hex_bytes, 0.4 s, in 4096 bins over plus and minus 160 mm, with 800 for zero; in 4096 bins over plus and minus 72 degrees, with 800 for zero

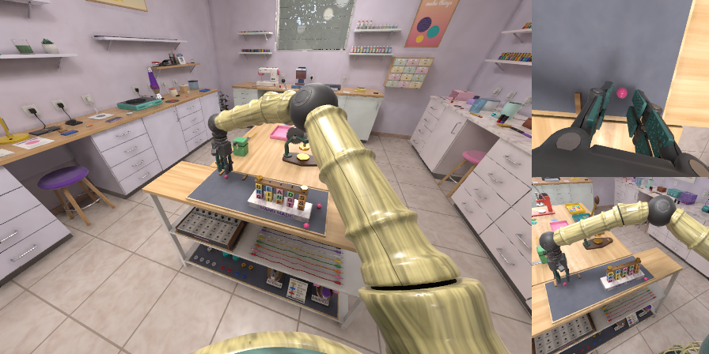R -210 500 767, 0 100 -2, -86 1 52, 34. Base. Head -12 36. Camera 578, 0 59 81, 100 0 0

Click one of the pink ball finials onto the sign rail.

7F18328478037FA7D6B18800800800800800
